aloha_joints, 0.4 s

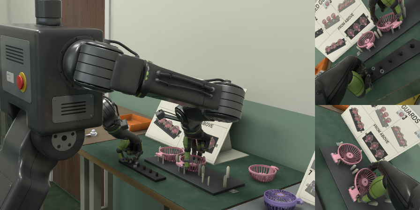R joints 73 22 -101 88 42 -49 57, 527 -2 43, 0 -1 -100, 87 49 -1, 82, tips 15 -2 125, 24 94 125, 6 95 125, -10 42 57, -22 42 51. L joints 74 48 -120 123 16 -66 104, 392 174 9, -2 0 -100, -100 0 2, 0, tips 18 -35 106, 19 -55 108, 7 -44 71, -10 -40 63, -21 -39 57. Torso joints 462. Base. Camera -434 -1047 555, 60 77 -22, 80 -60 3
[1.300, 0.834, -2.095, 2.138, 0.273, -1.155, 1.814, 0.00, 0.018, -0.035, 0.106, 0.019, -0.055, 0.108, 0.007, -0.044, 0.071, -0.010, -0.040, 0.063, -0.021, -0.039, 0.057, 1.281, 0.383, -1.755, 1.542, 0.741, -0.854, 0.996, 0.85, 0.015, -0.002, 0.125, 0.024, 0.094, 0.125, 0.006, 0.095, 0.125, -0.010, 0.042, 0.057, -0.022, 0.042, 0.051, 0.462, 0.000, 0.000, 0.000]

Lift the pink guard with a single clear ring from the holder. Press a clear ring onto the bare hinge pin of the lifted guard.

[1.308, 0.838, -2.092, 2.148, 0.281, -1.159, 1.809, 0.01, 0.018, -0.040, 0.104, 0.020, -0.049, 0.105, 0.007, -0.044, 0.068, -0.010, -0.040, 0.060, -0.021, -0.039, 0.054, 1.302, 0.390, -1.746, 1.565, 0.762, -0.876, 0.990, 0.69, 0.017, 0.034, 0.124, 0.022, 0.073, 0.125, 0.006, 0.076, 0.124, -0.011, 0.042, 0.057, -0.022, 0.042, 0.051, 0.462, 0.000, 0.000, 0.000]
